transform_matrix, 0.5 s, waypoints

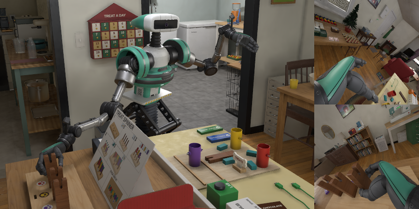R 267 -916 905, 75 -49 -44, -56 -83 -4, 38, tips 15 16 124, 24 69 126, 6 70 125, -10 42 56, -22 42 51. L 479 309 1234, 55 -75 -37, -77 -62 13, 96, tips 15 12 123, 21 -106 124, 4 -106 125, -13 -107 122, -28 -104 102. Base. Camera 1366 -1625 1592, -59 74 -32, 78 62 -1
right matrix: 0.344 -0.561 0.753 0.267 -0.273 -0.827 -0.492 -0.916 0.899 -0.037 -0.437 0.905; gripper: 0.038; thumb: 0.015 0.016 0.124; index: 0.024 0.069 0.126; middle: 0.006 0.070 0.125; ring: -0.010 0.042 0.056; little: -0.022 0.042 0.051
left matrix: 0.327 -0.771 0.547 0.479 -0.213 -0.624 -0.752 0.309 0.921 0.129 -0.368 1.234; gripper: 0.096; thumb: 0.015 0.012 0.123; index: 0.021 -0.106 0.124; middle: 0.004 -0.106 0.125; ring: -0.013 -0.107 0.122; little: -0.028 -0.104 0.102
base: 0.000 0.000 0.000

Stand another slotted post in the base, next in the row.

right matrix: 0.363 -0.561 0.744 0.269 -0.246 -0.828 -0.504 -0.912 0.899 0.000 -0.439 0.890; gripper: 0.024; thumb: 0.017 0.041 0.118; index: 0.022 0.055 0.122; middle: 0.006 0.059 0.121; ring: -0.010 0.041 0.057; little: -0.021 0.041 0.051
left matrix: 0.324 -0.774 0.545 0.479 -0.212 -0.620 -0.755 0.309 0.922 0.129 -0.365 1.234
base: 0.000 -0.001 0.000
